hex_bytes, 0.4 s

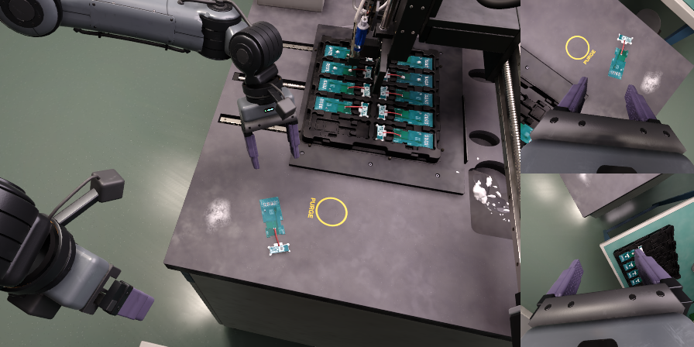R -194 466 114, 11 99 4, 88 -8 -46, 94. L 13 632 404, 15 89 -43, -96 3 -27, 69. Base. Camera 1620, -2 87 50, 100 2 0

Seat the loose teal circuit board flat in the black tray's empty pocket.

8008008008008008000008DF90FB8D72EB0D8B7527800800800
